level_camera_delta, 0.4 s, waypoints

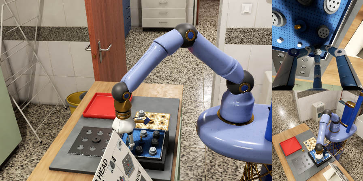R -78 756 920, 0 100 0, -44 0 -90, 20, tips 0 -18 146, 15 8 146, -16 9 146. Base. Camera 841, -2 48 88, 100 5 0

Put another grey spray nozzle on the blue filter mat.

R502477508500500500508t500495500i505503500m495503500 B500500500
